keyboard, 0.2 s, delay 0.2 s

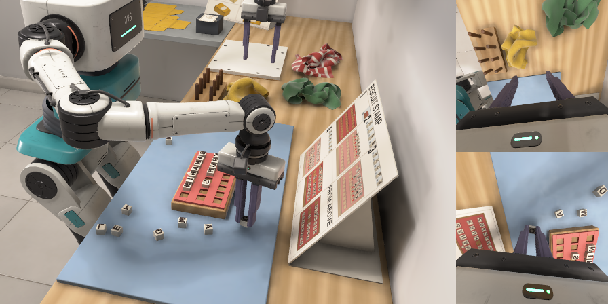R 73 620 686, 0 100 0, -89 0 45, 17. L 124 461 1261, 0 100 0, 98 0 -21, 77. Base. Camera 664, 3 55 84, 100 -5 0

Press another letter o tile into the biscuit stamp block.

R> a6 r18 w21 q2 x17
